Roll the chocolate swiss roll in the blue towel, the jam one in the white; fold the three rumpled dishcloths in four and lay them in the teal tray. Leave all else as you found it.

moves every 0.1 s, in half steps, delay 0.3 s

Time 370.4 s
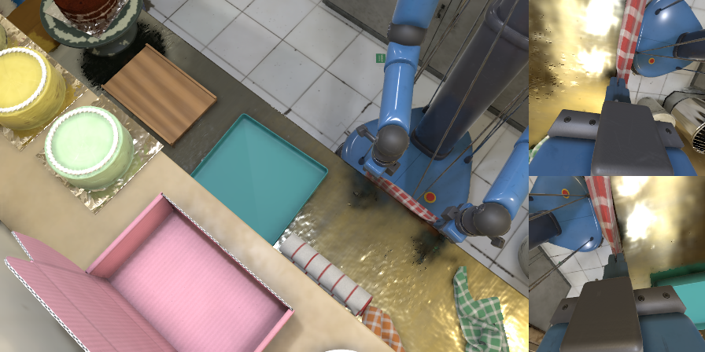C570 R565804355501600500431501427002e584748434 L605804316483597517569500572002e666748370

R466494464 L468494464
R466492464 L468492464
R468490466 L466490464
R468488466 L468488464
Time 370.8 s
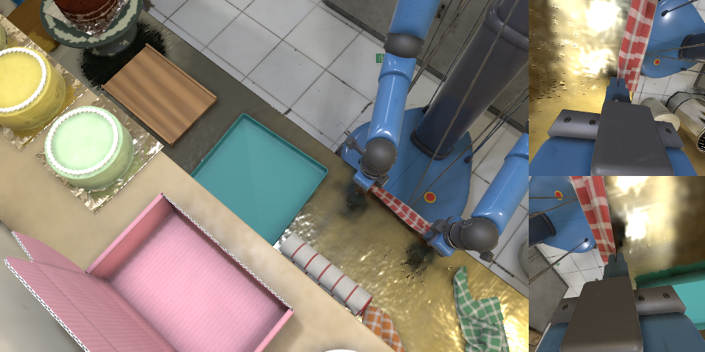C570 R558804347500600500431501427002e581747424 L598804308483597517569500572002e659748361

R466486466 L468486466
R468484466 L468482466
R468480468 L470480466
R470476468 L470478468
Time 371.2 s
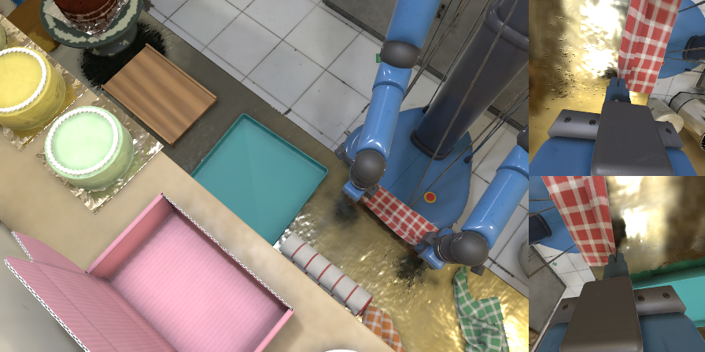C570 R550802339500600500431501427002e577744416 L590802300483597517569500572002e652747353

R470476468 L470476468
R470476468500500502500 L470474468
R468476468 L470476468498500502500
R468476468498500502500 L470476466496500504500
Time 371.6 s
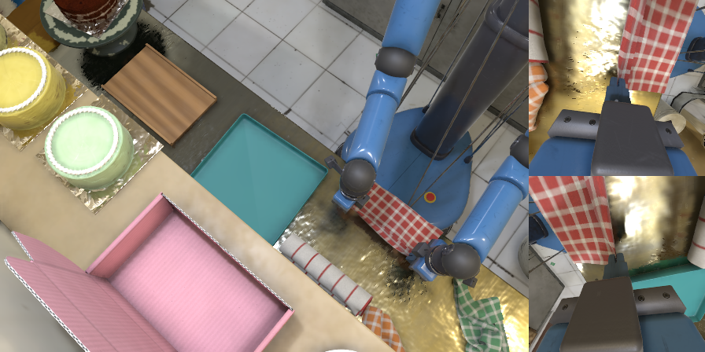C570 R543797332500600500431500427002e572741407 L583797293483597517569500572002e645744345

R470476466496500504500 L470476466
R470476466496500504500 L470476468496500502500
R468478468496500504500 L470478468496500504500
R470478472496500504500 L472480470496500504500
